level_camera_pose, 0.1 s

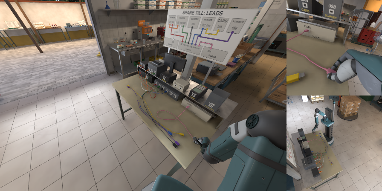R 410 751 313, -21 88 42, 90 0 44, 5, tips 16 32 125, 15 60 126, 6 44 69. Base. Head 32 42. Camera 766, 0 67 74, 100 0 0
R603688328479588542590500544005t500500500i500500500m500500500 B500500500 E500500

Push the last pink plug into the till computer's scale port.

R603688328479588542589500545000t500506499i500496499
